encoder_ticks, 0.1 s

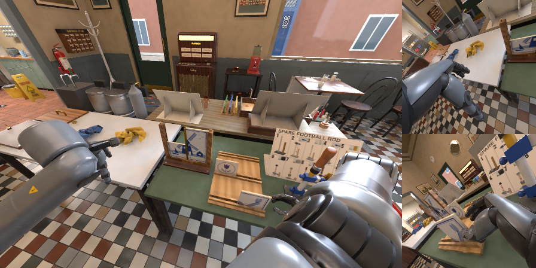R joints 8 83 -117 74 -87 -104 -92, 186 -485 104, 73 66 -19, 68 -72 10, 30, tips 17 23 123, 26 70 125, 6 70 125, -15 70 121. L joints 51 44 -43 126 39 -102 69, 540 71 361, 0 0 -100, -100 0 0, 96, tips 17 13 122, 29 -106 123, 6 -107 125, -18 -107 121. Torso joints 678. Base. Head -32 38. Camera 123 -46 726, 67 -42 -61, -53 -85 0
2138,2992,719,2885,1053,869,1003,30,17,23,123,26,70,125,6,70,125,-15,70,121,2631,2553,1558,3483,2494,889,2831,96,17,13,122,29,-106,123,6,-107,125,-18,-107,121,678,0,0,2048,1682,2477

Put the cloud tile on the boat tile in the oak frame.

2145,2993,721,2895,1050,878,994,24,17,27,124,26,65,125,6,65,125,-15,66,121,2631,2553,1558,3482,2494,889,2831,96,17,13,122,29,-106,123,6,-107,125,-18,-107,121,678,0,0,2048,1684,2477
